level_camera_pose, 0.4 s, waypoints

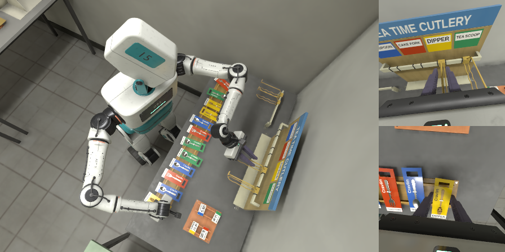R -93 1288 18, -12 99 8, -53 0 -85, 54. L 358 1017 213, 71 60 -36, -44 -1 -90, 26. Base. Camera 1311, 5 93 35, 100 -5 0
R477822255488599508447500415054 L590754303571560464456499410026 B500500500

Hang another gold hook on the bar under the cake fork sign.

R477822255488599508447500415052 L589744314572560464456499410026
